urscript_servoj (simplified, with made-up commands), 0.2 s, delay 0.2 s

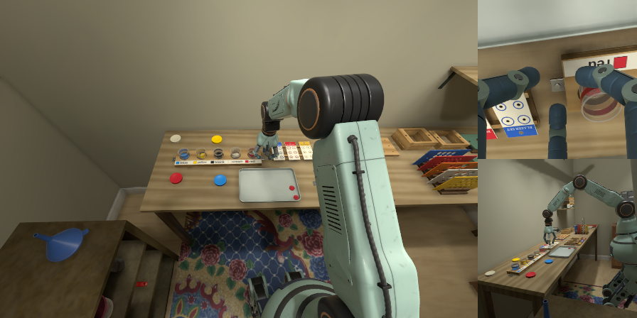R joints -2 42 84 0 46 -45, 561 18 87, 1 0 -100, 69 73 1, 38, tips 0 -27 146, 24 14 146, -23 14 146. Torso joints 272. Base. Camera 48 201 734, 61 -7 -79, -12 -99 0
servoj([-0.0307, 0.7253, 1.4677, -0.0069, 0.7972, -0.7803])
rq_move(187)
set_thumb([0.000, -0.027, 0.146])
set_index([0.024, 0.014, 0.146])
set_middle([-0.023, 0.014, 0.146])
set_torso([0.272])
set_base([0.000, 0.000, 0.0000])

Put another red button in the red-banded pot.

servoj([0.0843, 0.5644, 1.8183, 0.0242, 0.6107, -0.7157])
set_thumb([0.000, -0.026, 0.146])
set_index([0.023, 0.013, 0.147])
set_middle([-0.023, 0.013, 0.146])
